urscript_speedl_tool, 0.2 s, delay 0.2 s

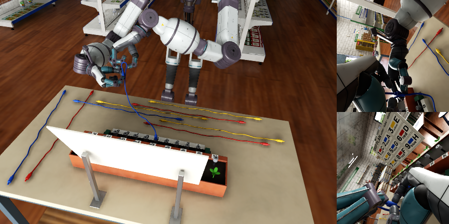R -178 628 949, 100 0 6, 6 17 -98, 0, tips 25 44 132, 27 70 135, 9 56 78. L -182 589 952, 4 77 -64, 100 0 7, 13, tips 24 -35 133, 26 -82 135, 9 -55 93. Base. Camera 861, 3 66 75, 100 -4 0

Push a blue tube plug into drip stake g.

speedl(in_tool([0.000, 0.000, 0.000, 0.00, 0.00, 0.00]), a=5) # right
rq_move(255) # right
set_thumb([0.000, 0.000, 0.000]) # right
set_index([0.000, 0.000, 0.000]) # right
set_middle([0.000, 0.000, 0.000]) # right
speedl(in_tool([0.000, 0.000, 0.000, 0.00, 0.00, 0.00]), a=5) # left
rq_move(229) # left
set_thumb([0.006, 0.002, 0.001]) # left
set_index([0.000, 0.000, 0.000]) # left
set_middle([0.000, 0.000, 0.000]) # left
set_base([0.000, 0.000, 0.00])
